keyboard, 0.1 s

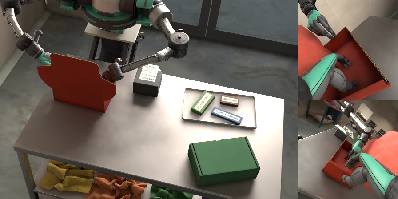R -343 1385 1431, 21 98 -6, 95 -22 -24, 27, tips 15 29 124, 24 70 125, 7 71 125, -10 42 59, -22 40 53. L -176 1457 1370, 0 100 -1, 97 0 -24, 52, tips 15 -13 124, 24 -80 125, 6 -79 125, -10 -41 66, -21 -39 60. Base. Camera 1474, 4 73 68, 100 -5 0

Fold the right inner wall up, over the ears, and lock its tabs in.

R> a1 r12 w1 z26 thumb 0 -2 0 middle 0 1 0 ring 0 -1 2 L> x1
